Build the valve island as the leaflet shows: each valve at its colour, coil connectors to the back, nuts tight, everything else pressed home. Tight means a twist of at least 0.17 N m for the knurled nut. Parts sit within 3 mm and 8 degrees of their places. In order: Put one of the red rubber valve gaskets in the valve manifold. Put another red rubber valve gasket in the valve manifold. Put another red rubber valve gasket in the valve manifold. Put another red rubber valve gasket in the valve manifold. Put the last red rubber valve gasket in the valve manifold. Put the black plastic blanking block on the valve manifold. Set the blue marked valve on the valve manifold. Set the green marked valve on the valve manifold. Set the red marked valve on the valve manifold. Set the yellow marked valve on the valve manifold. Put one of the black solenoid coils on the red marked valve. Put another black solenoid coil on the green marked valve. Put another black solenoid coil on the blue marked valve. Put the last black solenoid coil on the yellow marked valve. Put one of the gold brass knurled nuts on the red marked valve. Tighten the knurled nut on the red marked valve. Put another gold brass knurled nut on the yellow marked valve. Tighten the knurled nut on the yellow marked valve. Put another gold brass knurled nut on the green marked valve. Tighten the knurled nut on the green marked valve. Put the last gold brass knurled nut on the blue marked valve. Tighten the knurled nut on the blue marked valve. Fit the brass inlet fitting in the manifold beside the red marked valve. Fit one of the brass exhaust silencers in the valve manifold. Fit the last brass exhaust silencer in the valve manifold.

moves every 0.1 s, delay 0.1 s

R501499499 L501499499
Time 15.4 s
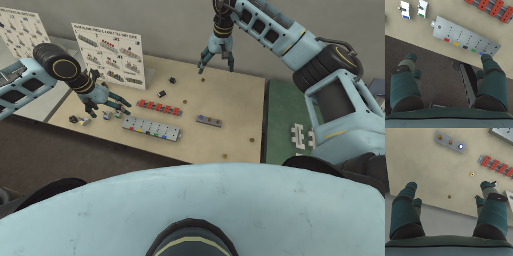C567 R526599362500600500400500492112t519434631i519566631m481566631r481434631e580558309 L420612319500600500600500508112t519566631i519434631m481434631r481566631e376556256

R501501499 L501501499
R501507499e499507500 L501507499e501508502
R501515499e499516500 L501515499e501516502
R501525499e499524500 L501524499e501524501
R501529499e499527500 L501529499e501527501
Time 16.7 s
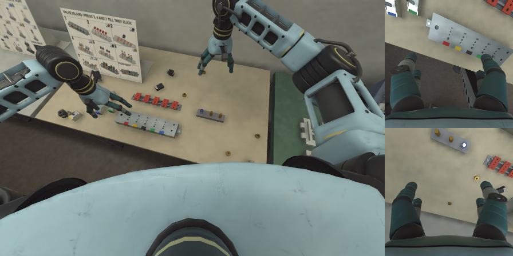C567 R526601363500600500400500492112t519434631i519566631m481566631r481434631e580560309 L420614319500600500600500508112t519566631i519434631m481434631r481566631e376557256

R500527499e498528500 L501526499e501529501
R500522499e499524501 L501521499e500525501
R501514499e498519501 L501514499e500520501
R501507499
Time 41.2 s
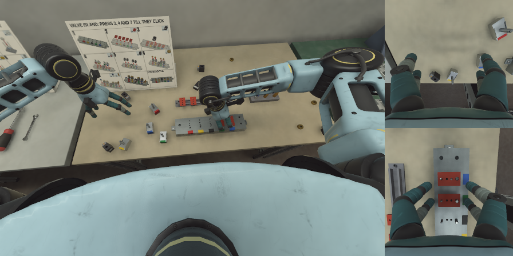C567 R538628316542591504509500400061t519462631i519538631m481537630r481462631e587557307 L420613319500600500600500508112t519566631i519434631m481434631r481566631e376556256

R474488549
R469493559
R467498562
R469501560
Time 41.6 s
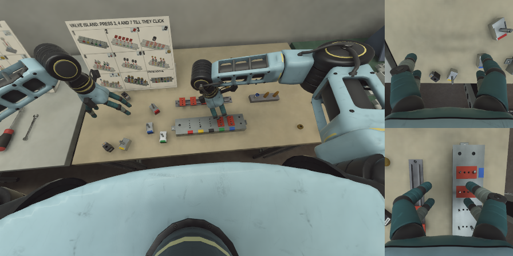C567 R531624329543590503508499400061t519462631i519538631m481539631r481462631e580555310 L420613319500600500600500508112t519566631i519434631m481434631r481566631e376556256

R474505551
R480510539502500501500
R488513524
R494513513
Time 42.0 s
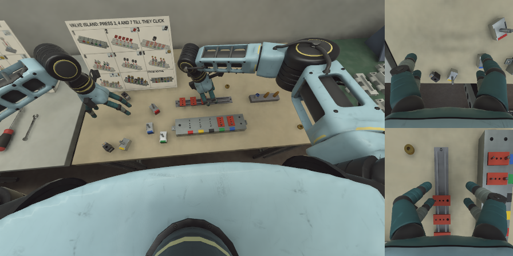C567 R522625346543590502508498400061t519461631i519538631m481539631r481462631e566556313 L420613319500600500600500508112t519566631i519434631m481434631r481566631e377556256

R499509505
hold
R501502499
hold
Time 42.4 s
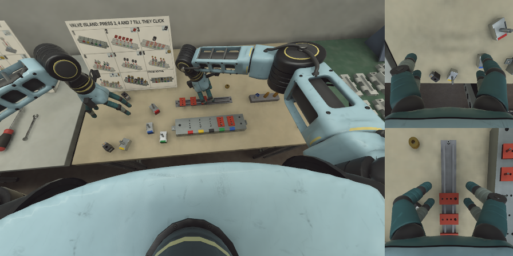C567 R521629350542590503508500400061t519461631i519538631m481539631r481462631e562558313 L420613319500600500600500508112t519566631i519434631m481434631r481566631e377556256

hold
hold
hold
R501504499
R502509499
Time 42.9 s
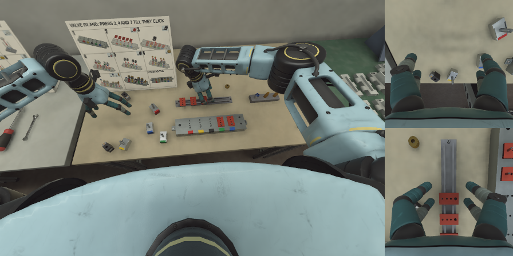C567 R521629350542591504508500400061t519461631i519538631m481539631r481462631e563558313 L420613319500600500600500508112t519566631i519434631m481434631r481566631e377556256

R501516499
R501519499
R501518499500500500500
R501514499
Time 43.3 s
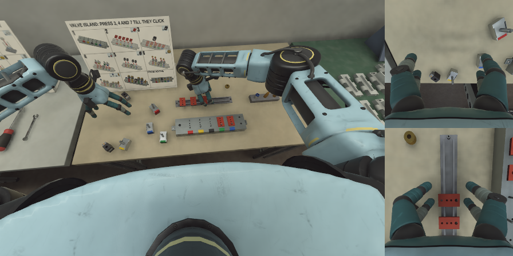C567 R521634350542590504508500400061t519461631i519538631m481539631r481462631e562560312 L420613319500600500600500508112t519566631i519434631m481434631r481566631e377556256

hold
hold
hold
hold
